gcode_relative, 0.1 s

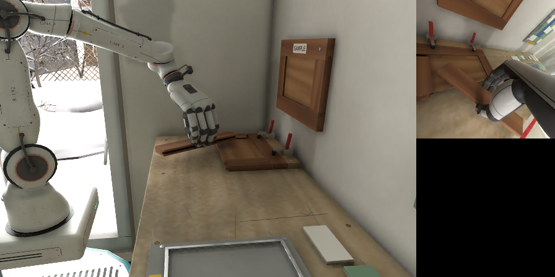R 538 92 62, 5 4 -100, 61 -79 0, 44, tips 21 33 176, 30 100 178, 5 96 177, -17 93 173, -39 95 155. Camera 383 -781 356, 19 93 -32, 98 -20 0

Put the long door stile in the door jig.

G91 G1 X1.6 Y1.5 Z0.3 A0.2 B-0.3 C6.5 S29.0
M100 (thumb) 1.1 1.2 -0.7
M100 (ring) -0.4 1.5 0.3
